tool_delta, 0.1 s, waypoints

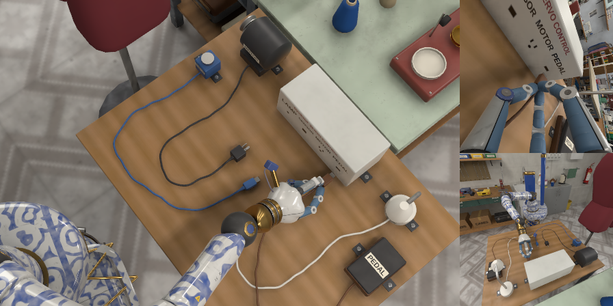R 200 1340 375, 71 50 51, 71 -43 -56, 4, tips 0 -6 145, 10 5 147, -7 10 147. Base. Camera 1397, 0 95 32, 100 0 0

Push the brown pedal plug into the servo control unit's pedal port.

R501501505500500500496t500504498i499499500m505493496 B500501500
